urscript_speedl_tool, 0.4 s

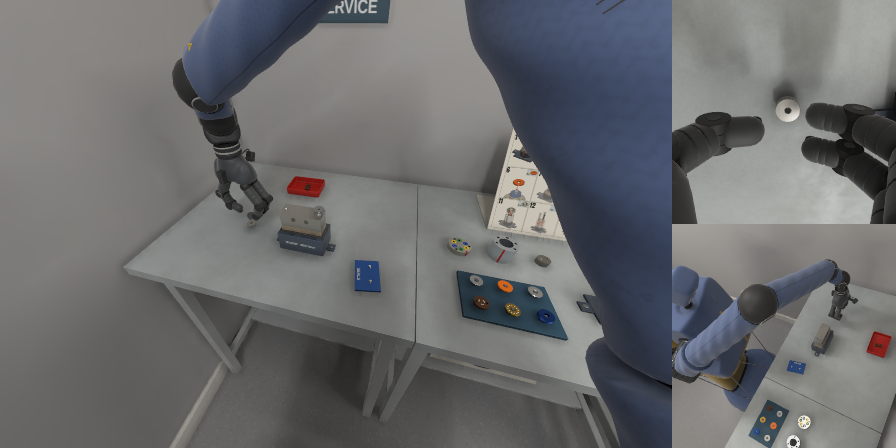R -256 425 550, 0 100 0, 93 0 -38, 30, tips 0 -27 158, 15 26 160, -15 26 160. Base. Head 3 40. Camera 478, 0 65 76, 100 0 0

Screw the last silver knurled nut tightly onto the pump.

speedl(in_tool([-0.001, 0.002, 0.036, 0.00, 0.01, -0.28]), a=5)
rq_move(204)
set_thumb([0.000, 0.000, 0.000])
set_index([0.000, 0.000, 0.000])
set_middle([0.000, 0.000, 0.000])
set_base([0.000, 0.000, 0.000])
set_head([0.00, 0.00])
